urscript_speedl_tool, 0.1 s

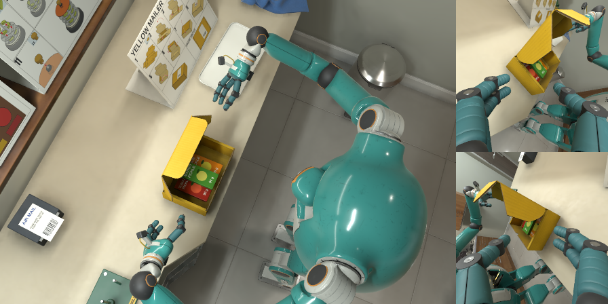R 104 1401 669, -43 50 -75, -24 74 63, 70, tips 0 -44 145, 12 43 147, -12 43 147. L -54 1403 268, 23 55 80, 80 -57 17, 70, tips 0 44 145, 12 -43 147, -12 -43 147. Base. Camera 2390, 8 94 33, 100 -9 0

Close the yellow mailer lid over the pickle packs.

speedl(in_tool([0.091, 0.010, 0.017, 0.37, 0.08, 1.32]), a=5) # right
rq_move(111) # right
set_thumb([0.000, -0.012, 0.000]) # right
set_index([0.000, 0.000, 0.000]) # right
set_middle([0.000, 0.000, 0.000]) # right
speedl(in_tool([0.079, -0.018, 0.012, -0.38, 0.14, -1.58]), a=5) # left
rq_move(110) # left
set_thumb([0.000, 0.000, 0.000]) # left
set_index([0.000, 0.000, 0.000]) # left
set_middle([0.000, 0.000, 0.000]) # left
set_base([0.000, 0.000, 0.00])
